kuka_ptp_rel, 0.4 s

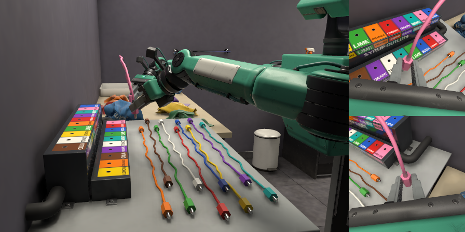R joints 84 72 -77 94 -68 47 -29, 689 -397 113, 61 55 -58, 67 -74 0, 19. L joints 98 37 -88 104 -113 47 37, 690 27 159, 62 -54 -57, -66 -75 0, 20. Torso joints 521. Base. Camera 727 880 335, -16 -96 -23, -99 17 0

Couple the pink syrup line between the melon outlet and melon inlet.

R: PTP_REL {A1 2.14, A2 -1.45, A3 -4.26, A4 10.92, A5 -21.71, A6 -9.17, A7 27.89}
R: GRIP(0.0)
L: PTP_REL {A1 -0.05, A2 -16.09, A3 -0.12, A4 -5.70, A5 -16.62, A6 8.45, A7 20.89}
L: GRIP(0.4)
SET_torso({t1 0.9})
